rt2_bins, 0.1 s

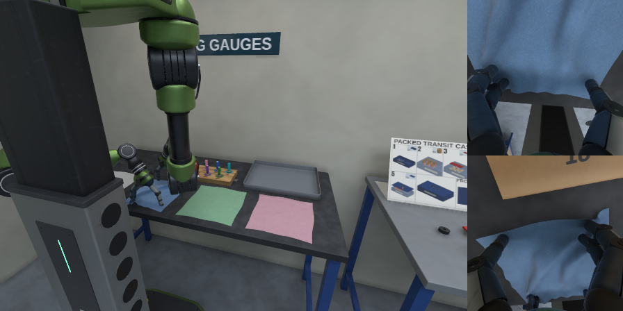R 428 78 5, 0 -1 -100, -7 -100 1, 114, tips 0 -68 143, 12 66 143, -12 61 145. L 233 71 6, 0 1 -100, 0 -100 -1, 126, tips 0 74 143, 12 -77 142, -12 -66 146. Base. Camera -465 -545 577, 89 26 -38, 28 -96 1

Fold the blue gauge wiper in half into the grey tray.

0 128 128 128 128 128 128 71 128 134 129 128 120 130 128 124 128 128 128 128 128 128 128 25 128 128 128 128 129 129 128 128 128 128 128 128
